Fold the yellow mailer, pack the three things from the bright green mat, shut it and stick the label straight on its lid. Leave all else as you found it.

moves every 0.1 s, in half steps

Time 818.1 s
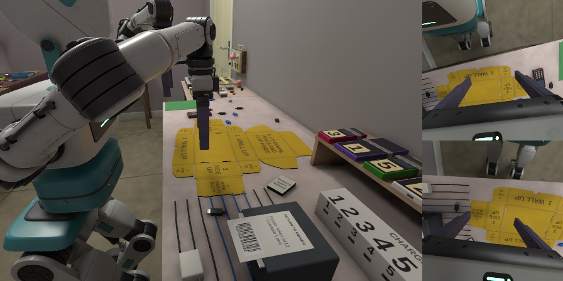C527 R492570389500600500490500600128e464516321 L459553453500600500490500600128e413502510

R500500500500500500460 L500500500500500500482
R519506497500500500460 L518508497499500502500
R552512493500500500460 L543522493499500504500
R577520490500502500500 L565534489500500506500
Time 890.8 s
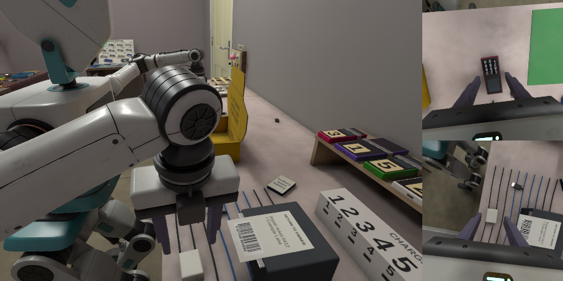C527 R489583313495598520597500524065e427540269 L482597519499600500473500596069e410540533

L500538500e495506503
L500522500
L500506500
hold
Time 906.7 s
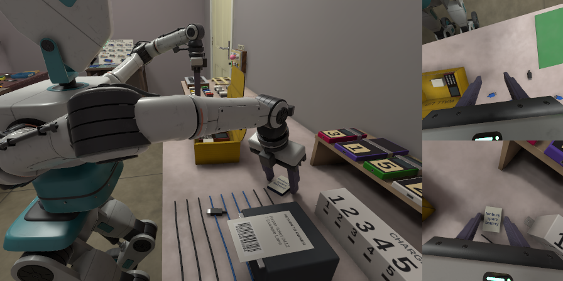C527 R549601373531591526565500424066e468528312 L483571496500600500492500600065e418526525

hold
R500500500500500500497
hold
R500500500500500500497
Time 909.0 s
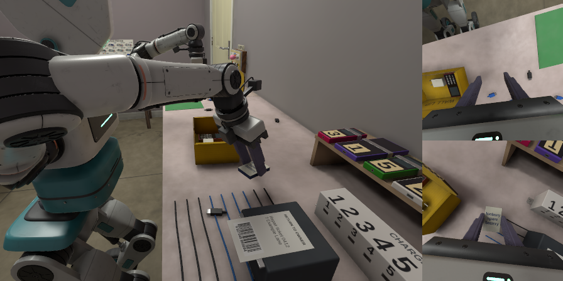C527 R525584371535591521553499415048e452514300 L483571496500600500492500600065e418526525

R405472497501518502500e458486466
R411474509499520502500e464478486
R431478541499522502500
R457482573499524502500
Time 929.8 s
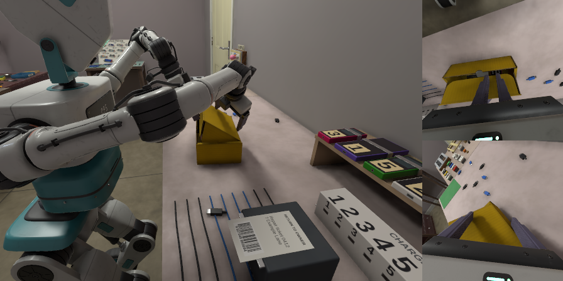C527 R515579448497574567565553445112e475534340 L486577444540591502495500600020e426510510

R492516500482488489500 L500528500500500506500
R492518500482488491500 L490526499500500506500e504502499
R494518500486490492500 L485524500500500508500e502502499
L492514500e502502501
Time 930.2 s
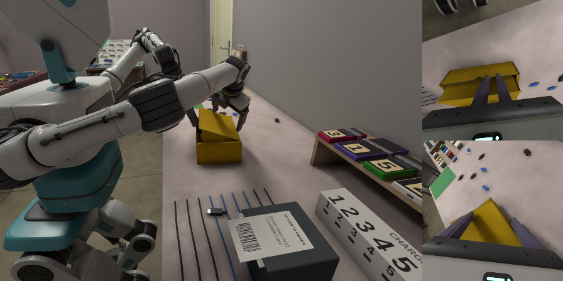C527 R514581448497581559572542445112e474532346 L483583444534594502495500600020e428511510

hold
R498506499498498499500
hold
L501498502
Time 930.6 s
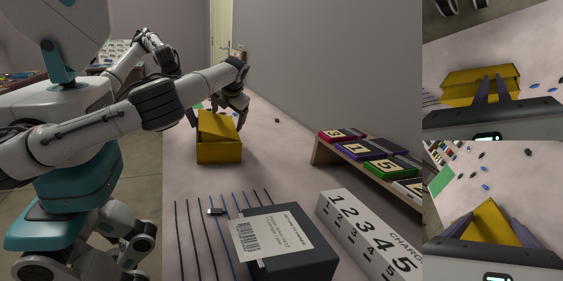C527 R514581448498581558573541445112e474532346 L483584443534594502495500600020e428511510

L495478505
L488456513500502500500
L484458543499502504500
R499506498496498499500 L484470574498500506500
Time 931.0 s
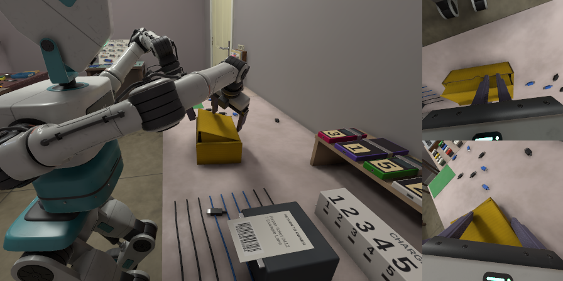C527 R514581448497581558573541446112e474532346 L481577448533594501496500600020e423512514

R496512499490496497500 L484478587500500506500e446530552
R494520498483492495500 L483480585500500506500
R496524499477492494500 L486480575500500506500
R498524499472494495500 L489484561
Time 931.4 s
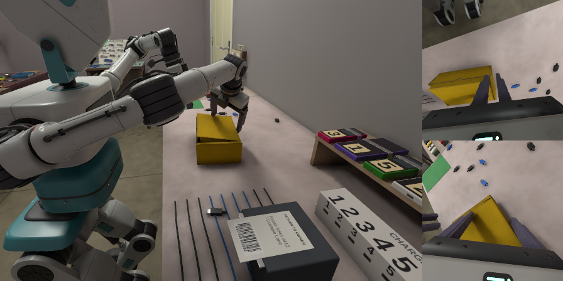C527 R513584448497587549576534445112e473531352 L477572466529596500496501600020e412520525

R498520499472496496500 L493492533501498502500
R498518499476498498500
R500512500484500498500 L502500501502500501500
hold
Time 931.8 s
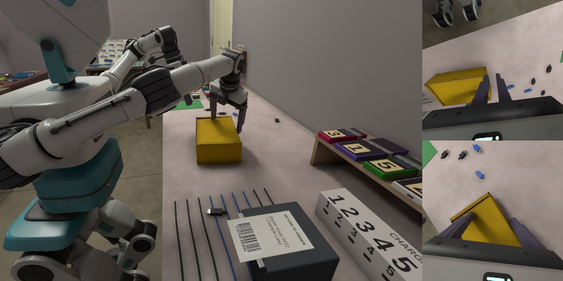C527 R513586448497594535577524441112e470530364 L476571471528596501496500600020e410522526

hold
hold
hold
R500500500500500500500
hold
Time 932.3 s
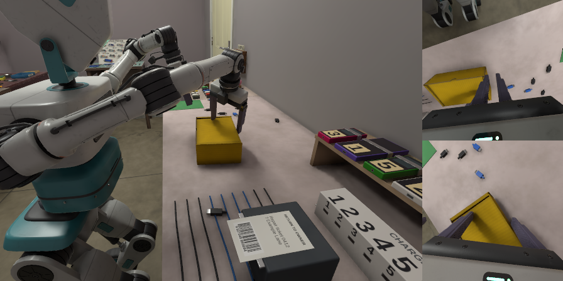C527 R513586448497594535577525441112e470531364 L476571471528596501496500600020e410522526

hold
hold
R499502502498500499513
hold
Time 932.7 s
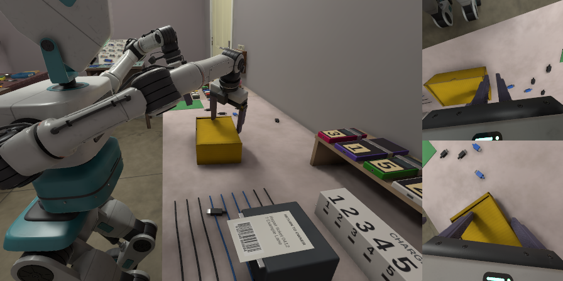C527 R513586448497594535577524441112e470530364 L476571471528596501496500600020e411522526

hold
hold
R502498499
R502478499499500498500
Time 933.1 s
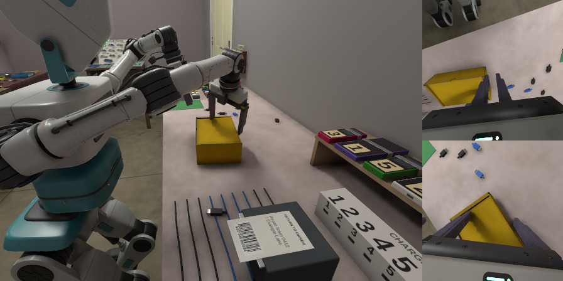C527 R513586448497594534577524441125e470531365 L476571471528596501496500600020e411522526

R500452500
R495438486500498494500 L498500499
R495438465499494489500
R496454439498490485500
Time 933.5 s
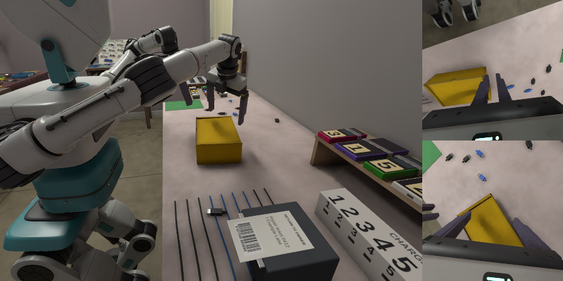C527 R512574444502594534579519442125e468524362 L476571471528596501496500600020e410522526

R494480417497486481500
R491496404496484478500
R490498402494484476500
R488498401494484476500e477474388
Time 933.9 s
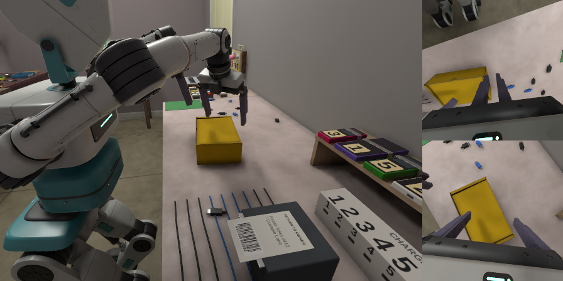C527 R511571424515594532587503451125e467516336 L476571471528596501496500600020e410522526

R488498399494482476500e469482392
R490500400494482478500e465492395
R490500402496484478500
R490498402496484476500
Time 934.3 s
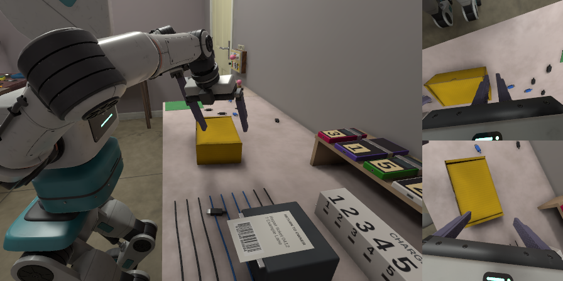C527 R509571402529590532592484463125e459514312 L476571471528596501496500600020e410522526

R490498400494484476500
R490498400494484478500
R490498402494484476500
R490498400494484476500e433544411
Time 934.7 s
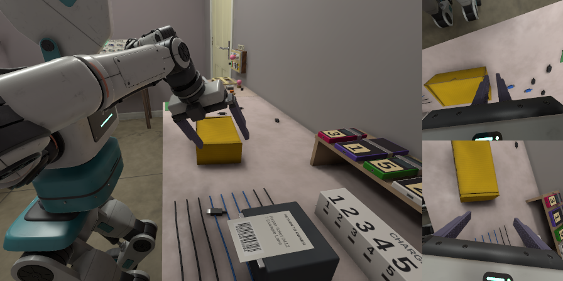C527 R506570380542584534590464476125e447521289 L476571471528596501496500600020e410522526

R492498400494484476500e426554415
R492498400494486476500
R492498400494486478500
R492496400496484476500
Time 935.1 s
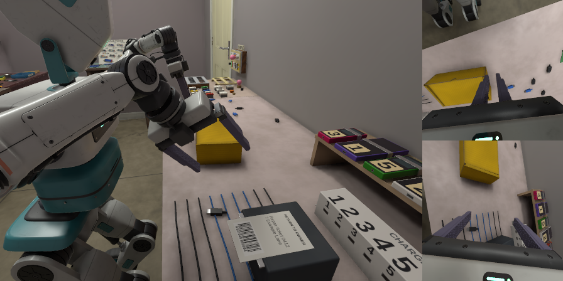C527 R505569357554576537584446488125e429536271 L476571471528596501496500600020e410522526

R490498400496484476500
R490498400494484476500
R492498400494484476500
R494498401494486476500
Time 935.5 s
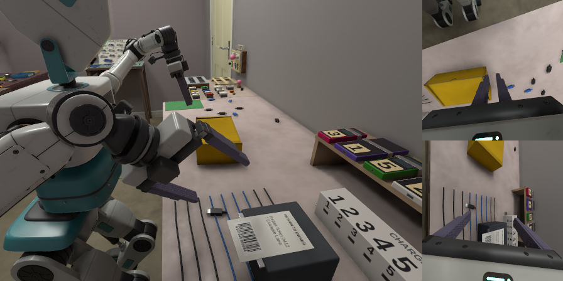C527 R502569335563565542572431500125e409558263 L476571471528596501496500600020e410522526

R492498400494486476500e430586506
R492498409496486478500
R494500424495486480500
R495500449495492486500
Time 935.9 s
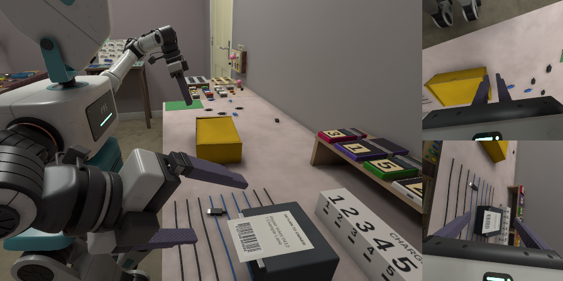C527 R501568315569555548558419509125e396575265 L476571471528596501496500600020e410522526

R498498479
R501500496
R502502501499500502500
hold
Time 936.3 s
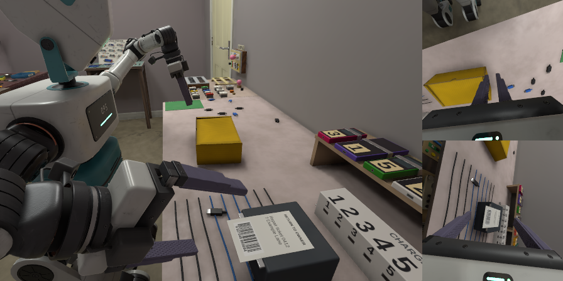C527 R501568312569554548556418511125e394576265 L476571471528596501496500600020e410522526

R499500502500500500460
R501508502500500500460
R504524501500500500460
R506534500500500500460
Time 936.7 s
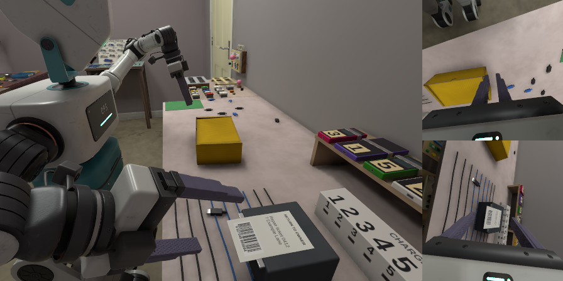C527 R501571312569554548556418511095e394576265 L476571471528596501496500600020e410522526

R506534500500500500460
R508534500500500500460e493512502
R508534500500502500460e497510503
R516528502500502500462e502502501
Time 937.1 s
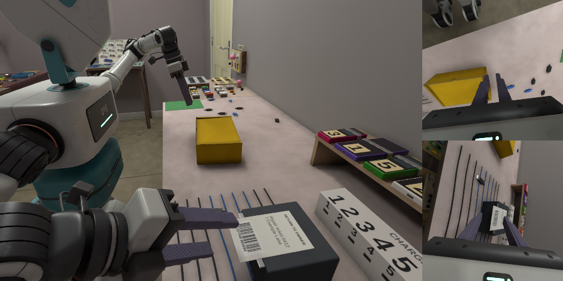C527 R503578312569554548556418510051e392579266 L476571471528596501496500600020e410522526

R528520505
R536510506
R538500506
R529488506
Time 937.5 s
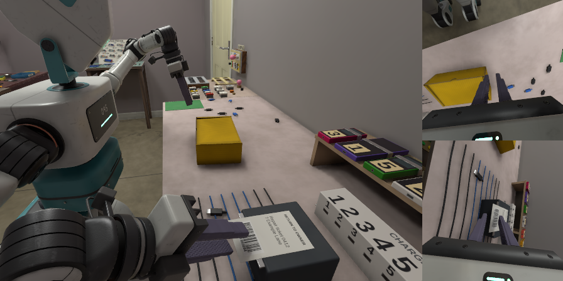C527 R510581313569554548557418510035e396574264 L476571471528596501496500600020e410522526

R519480505
R512484503
R504492501
hold
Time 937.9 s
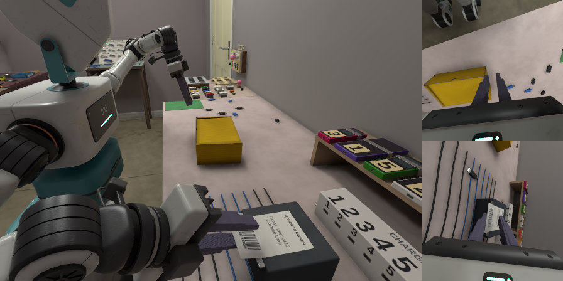C527 R513578314569554548557418510035e399571264 L476571471528596501496500600020e410522526

hold
R500500500500500500466
hold
hold
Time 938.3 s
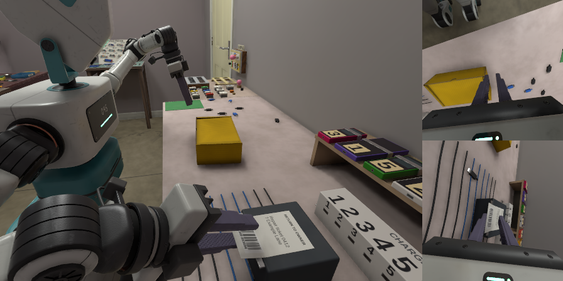C527 R513578314569554548556418510035e399571264 L476571471528596501496500600020e410522526

hold
hold
hold
hold
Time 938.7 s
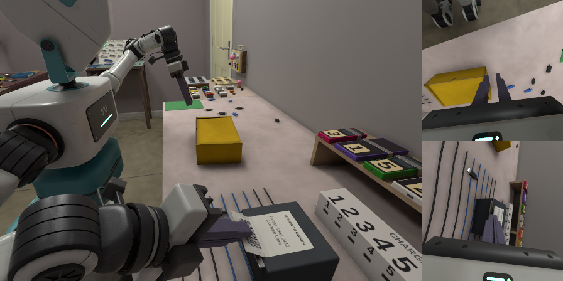C527 R513578314569554548557418510000e399571264 L476571471528596501496500600020e410522526

hold
R499486498 L500500500500500500510
R496470499
R492456498 L500500500
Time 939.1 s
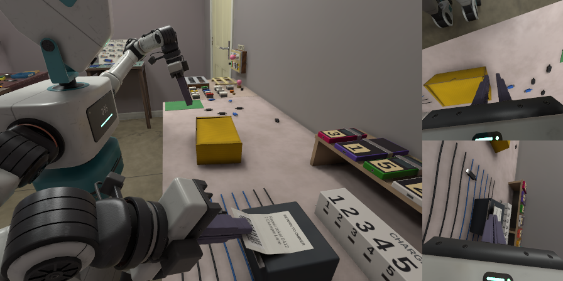C527 R512575314569554548556418510000e400570264 L476571471528596501496500600020e410522526

R490448497
R490444497
R490444497
R490446499
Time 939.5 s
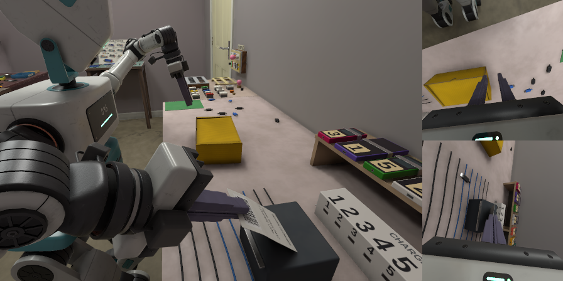C527 R510563313569554548557418510000e402566263 L476571471528596501496500600030e411522526

R492452506500498500500
R495472532500488500500
R497492563500478500500
R498502584500470500500
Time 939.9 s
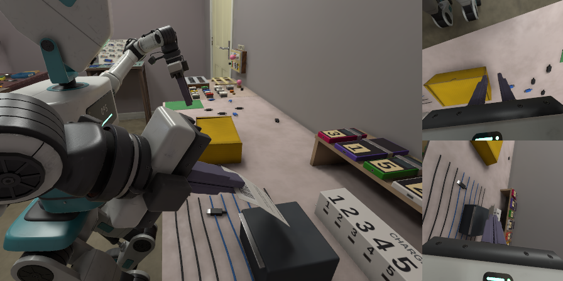C527 R509556321565554553556418515000e407561263 L476571471528596501496500600030e411522526

R494502596500466500500
R493502600500464500500
R493502600501464498500
R496502598502464499500e546446515
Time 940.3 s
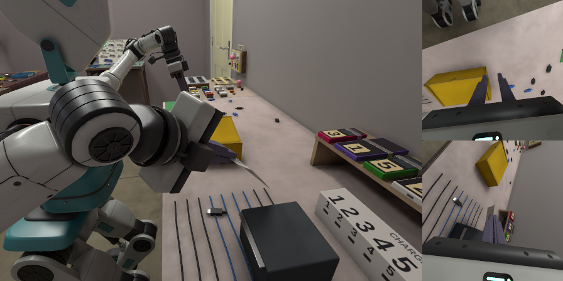C527 R507556343548554569549418530000e415552264 L476571471528596501496500600030e411522526

R496502598502464501500e551440518
R496498598500466500500
R493502600500466500500
R494500598501464498500
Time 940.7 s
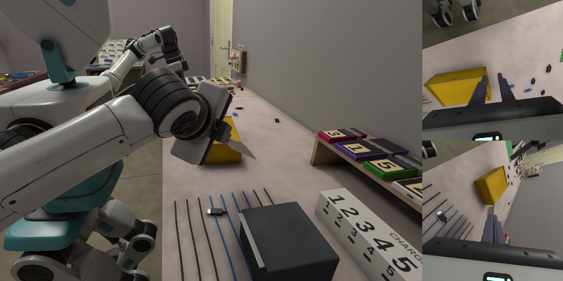C527 R506557365528554579540418542000e429539269 L476571471528596501496500600030e411522526

R496500598500464500500
R495502600502466501500e576462556
R493502600502466501500 L504500499499500502500
R494500598501464498500 L520496489500500506500
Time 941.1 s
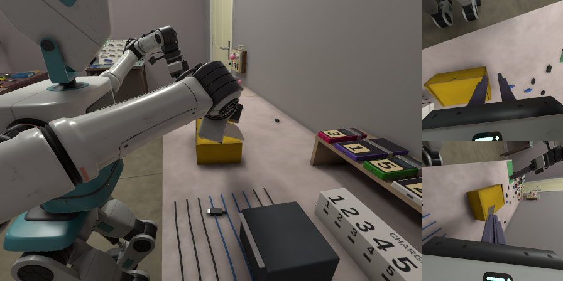C527 R505557387504554584527418551000e446531282 L477571471527596501496500600030e411522526

R496500598501464498500 L540496476501500513500
R498502597500466500500 L557494466499500518500
R496502598500466500500e569494598 L564492462499498520500
R495502600502466501500e564498609 L567492460499498520500
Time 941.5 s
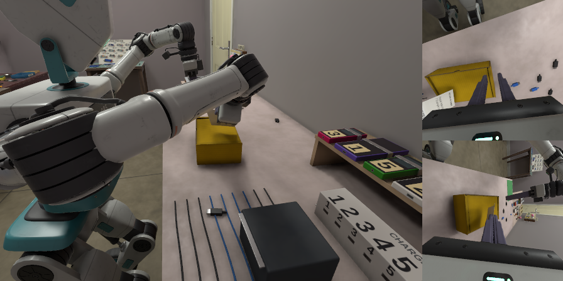C527 R504557410481554582511418557000e463530302 L488569464514599501495500600030e426515515

R494500598502468501500e556506615 L566492462499500518500
R495502586500472500500e542510611 L559494466498500516500
R498500568501476498500e529510599 L545494473499500512500
R500500539501486498500 L525496486
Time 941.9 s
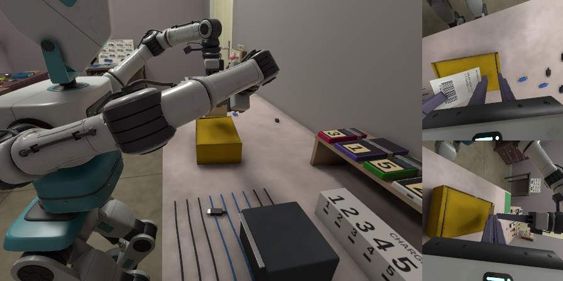C527 R503557429463554575498418558000e473531327 L501568456500600500495500600030e441514499

L507498496500498500500
hold
L500500500
R500504500
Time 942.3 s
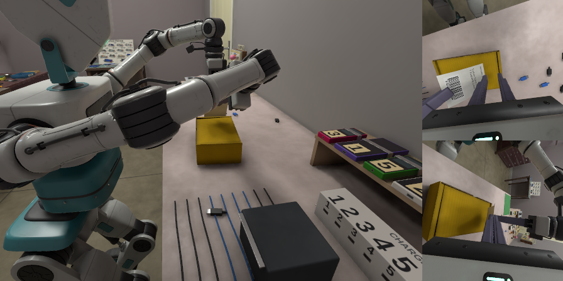C527 R503557430462554575496418557000e474532330 L502568456500600500494500600030e441514498

R501524498
R501544496
R501544488
R501536482 L501502496
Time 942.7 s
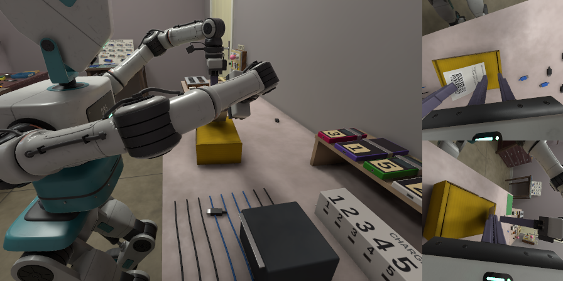C527 R503565429462554575497418557000e475535327 L502568456500600500494500600030e441514499

R501532482 L501512475
R500532484 L501524452
R502534484 L502530440e519500470
R502534486e501510490 L502536438e522500467
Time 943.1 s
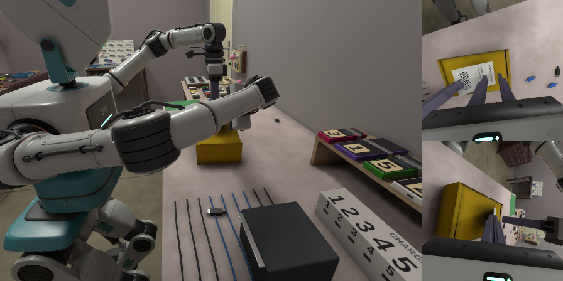C527 R503572425462554575497418557000e475539323 L502572447500600500494500600030e444514494

R501534490 L503540457e518506480
R500534494 L501544480e512512495
R499522498 L500538492
L501530498
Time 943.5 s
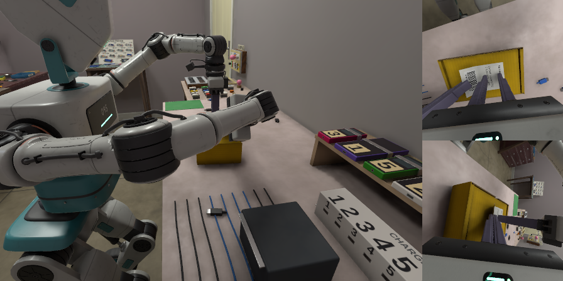C527 R504579423462554575497418557000e475541321 L502581440500600501494499600030e447516491

R500498500 L500524500
L499522502
R500498500 L499522502
hold
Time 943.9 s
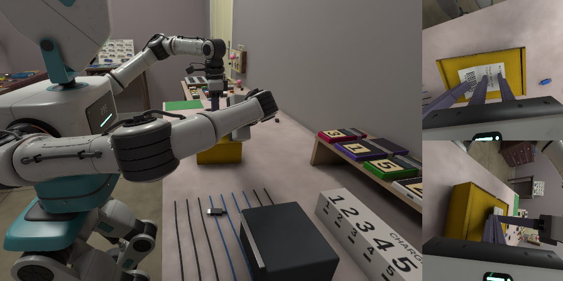C527 R503579423462555575496418558000e475541321 L502583440501600499494501600030e448517493

L499522502
hold
R502502501500500500500
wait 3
R502500501500500500514
hold
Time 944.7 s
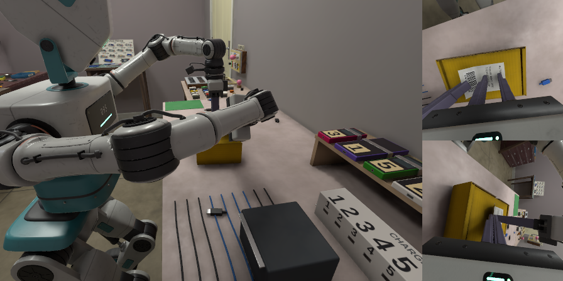C527 R503579423462555575496418558000e475541321 L502583440501600499494501600030e448517493

hold
hold
hold
hold
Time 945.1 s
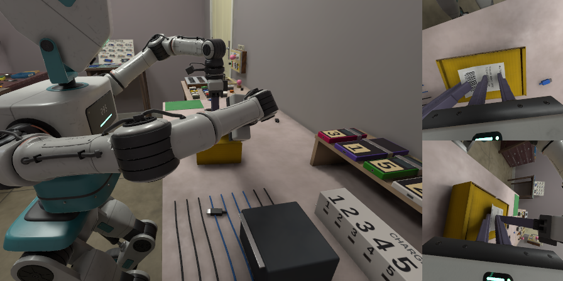C527 R503579424462555575496418558014e475541321 L502583440501600499494501600030e448517493

hold
R502496499
R501490498501500502500
R507484489
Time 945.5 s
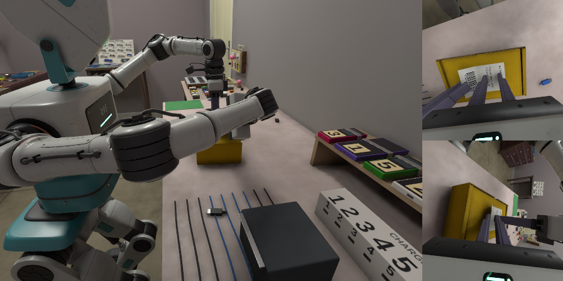C527 R503577423462554575497418557014e475541321 L502583440501600499494501600030e448517493

R515480475
R519478460 L500502500
R521478446 L499480498
R519478431 L501470475
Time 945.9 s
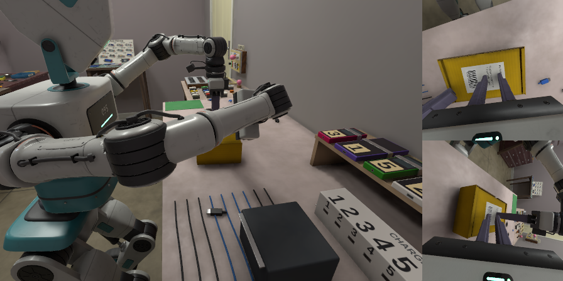C527 R508572413462554575497418557014e474540318 L503580440500600500494500600030e448517492

R515478423e490490470 L501476451
R516482417e488490470 L503494443
R516484417e489494472 L504506447
R515484430 L504518464
